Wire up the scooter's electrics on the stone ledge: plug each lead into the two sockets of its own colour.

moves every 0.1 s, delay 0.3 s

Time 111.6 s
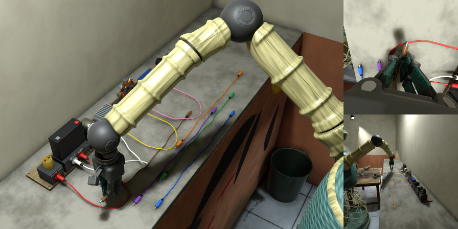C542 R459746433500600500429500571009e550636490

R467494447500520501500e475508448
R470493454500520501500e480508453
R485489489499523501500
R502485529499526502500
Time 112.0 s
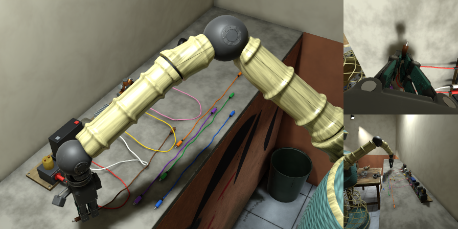C542 R444743411501600500453500588009e538637468

R514481554499527502500
R518482561500526501500e529475529
R516486558500523501500
R516491558501521501500
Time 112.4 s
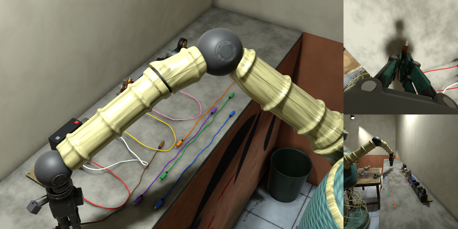C542 R436739405500600500485500599009e536635458

R517498560501519500500e525486526
R518505561501516500500e521493528
R517511560501513501500e520496528
R516515558501511501500
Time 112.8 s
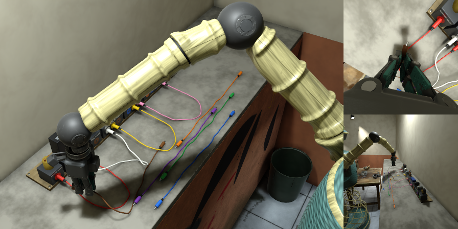C542 R444733431497600500522500598009e548625470

R516515557501511501500
R516515556501511501500
R512517549501509500500e510505522
R507521539501507500500
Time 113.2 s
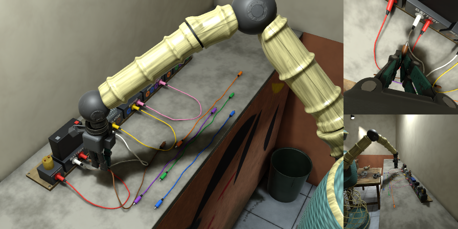C542 R452737457496600501542500591009e557623482

R499520523
R494516511500501500500
R492510504
R493505502
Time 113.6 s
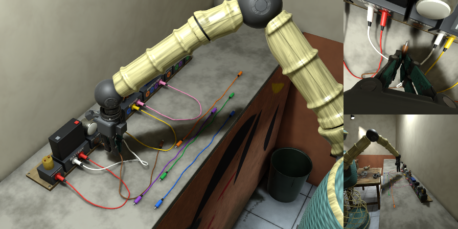C542 R457746480496600503555500584009e561626492

hold
R500499500
hold
R500500500
